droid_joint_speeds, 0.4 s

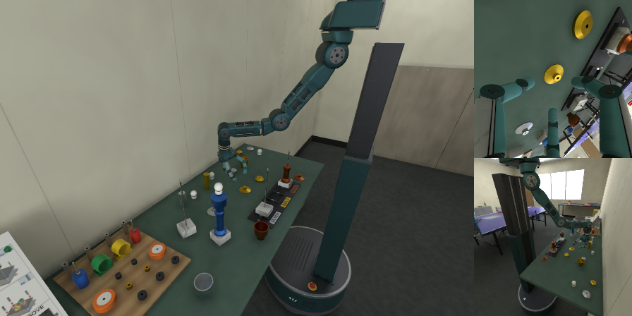R joints -34 29 58 -8 -85 -135, 391 248 76, -54 4 -84, -82 20 54, 70, tips 0 -43 152, 37 22 152, -37 22 152. Torso joints 805. Base. Camera -99 1095 697, 44 -76 -47, -86 -50 1

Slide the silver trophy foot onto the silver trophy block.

[0.45, -0.03, 0.17, -0.17, 0.01, -0.18, 0.53, 0.000, 0.000, 0.000, 0.000, 0.000, 0.000, 0.000, 0.000, 0.000, 0.000, 0.000, 0.000, 0.000]
